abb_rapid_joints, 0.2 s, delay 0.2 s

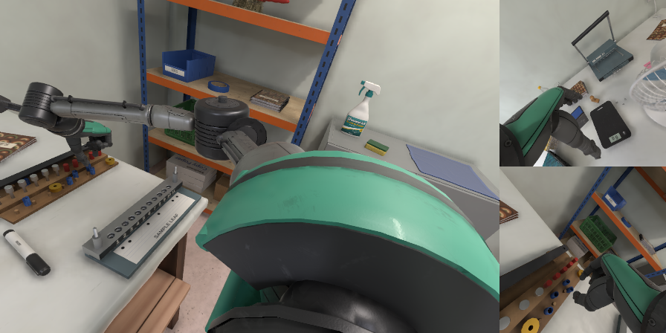R joints 93 56 -87 74 45 -87 95, 624 -477 816, 0 -7 -100, 29 -96 7, 14, tips 15 26 124, 15 67 126, 6 44 74, -9 40 66, -21 39 59. L joints 103 53 -45 106 73 -108 41, 516 242 1132, 0 0 -100, -100 0 0, 96, tips 15 12 123, 21 -106 124, 4 -106 125, -13 -107 122, -28 -104 102. Torso joints 166. Base. Head -72 30. Camera 128 -86 1227, 15 -82 -55, -93 -31 21
T_ROB_R: MoveAbsJ [92.9,55.7,-86.8,74.4,45.1,-87.1,95.4], vmax, fine, tool0;
T_ROB_R: g_MoveTo 14.0;
T_ROB_R: Set_thumb [15.3,26.3,124.3];
T_ROB_R: Set_index [15.3,66.9,125.7];
T_ROB_R: Set_middle [6.2,43.6,74.1];
T_ROB_R: Set_ring [-9.4,39.9,65.6];
T_ROB_R: Set_little [-20.8,38.9,59.3];
T_ROB_L: MoveAbsJ [103.4,53.5,-45.1,106.1,72.7,-108.3,41.4], vmax, fine, tool0;
T_ROB_L: g_MoveTo 96.0;
T_ROB_L: Set_thumb [15.1,12.0,123.1];
T_ROB_L: Set_index [21.1,-105.7,124.2];
T_ROB_L: Set_middle [4.0,-106.2,125.3];
T_ROB_L: Set_ring [-12.5,-106.9,121.5];
T_ROB_L: Set_little [-28.1,-104.4,102.2];
Set_torso [166.4];
Set_base [0.0,0.0,0.0];
Set_head [-71.9,30.0];

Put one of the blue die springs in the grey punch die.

T_ROB_R: MoveAbsJ [91.6,53.3,-87.3,71.1,45.0,-87.8,99.1], vmax, fine, tool0;
T_ROB_R: g_MoveTo 14.2;
T_ROB_R: Set_thumb [15.2,26.4,124.3];
T_ROB_R: Set_index [15.1,67.3,125.7];
T_ROB_R: Set_middle [5.4,43.4,74.4];
T_ROB_R: Set_ring [-9.5,39.9,65.5];
T_ROB_R: Set_little [-21.0,38.9,59.6];
T_ROB_L: MoveAbsJ [103.4,53.5,-45.1,106.1,72.8,-108.3,41.4], vmax, fine, tool0;
